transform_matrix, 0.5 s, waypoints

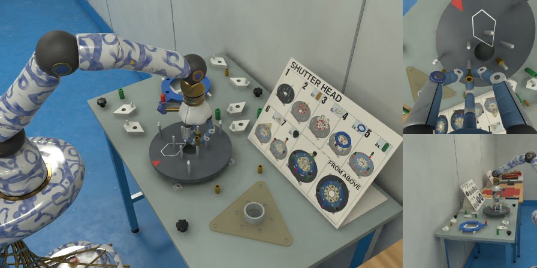R 546 -138 123, 0 2 -100, 86 51 1, 9, tips 0 -13 146, 9 5 147, -13 7 146. Base. Camera 178 -960 994, 31 66 -69, 89 -46 -4
matrix: -0.506 0.863 -0.002 0.546 0.862 0.506 0.018 -0.138 0.017 0.008 -1.000 0.123; gripper: 0.009; thumb: 0.000 -0.013 0.146; index: 0.009 0.005 0.147; middle: -0.013 0.007 0.146
base: 0.000 0.000 0.000

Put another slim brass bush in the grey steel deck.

matrix: -0.506 0.863 0.000 0.547 0.863 0.506 0.017 -0.138 0.015 0.008 -1.000 0.103; gripper: 0.000; thumb: 0.000 -0.006 0.142; index: -0.002 0.001 0.141; middle: -0.001 0.001 0.140
